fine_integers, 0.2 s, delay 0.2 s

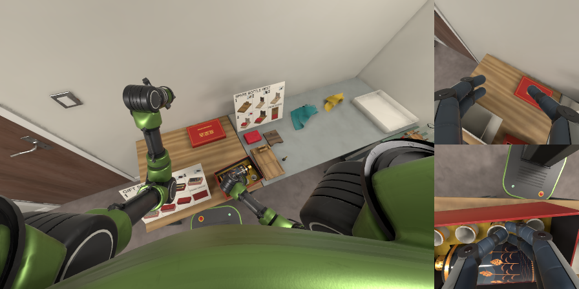R 280 -157 855, 0 0 -100, -33 94 0, 0, tips 0 -6 144, 12 5 146, -12 6 146. L 576 178 1297, 45 35 -82, 61 -80 0, 70, tips 0 44 145, 12 -43 146, -12 -42 147. Base. Camera 97 -9 1783, 47 -6 -88, -13 -99 0
27993,-15737,85502,-5289,30933,-63,0,0,-619,14436,1152,528,14607,-1151,609,14593,57613,17828,129685,-26797,-9026,-8375,6958,0,4399,14539,1152,-4296,14649,-1152,-4243,14673,0,0,0

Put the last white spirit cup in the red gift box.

27981,-15742,84561,-5288,30921,-52,46,0,-949,14463,1151,817,14618,-1151,908,14607,57623,17827,129676,-26799,-9027,-8374,7040,0,4404,14526,1151,-4306,14642,-1151,-4278,14675,4,2,6
